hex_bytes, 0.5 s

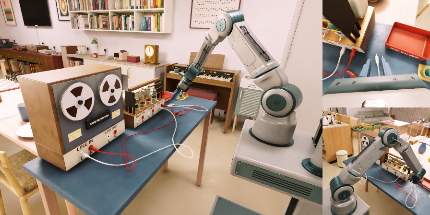R 90 390 1132, -55 83 8, 16 1 99, 30. Base. Camera 1264, 1 38 92, 100 -3 0

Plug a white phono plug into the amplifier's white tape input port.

77E7E896F8258107B5CF9800800800
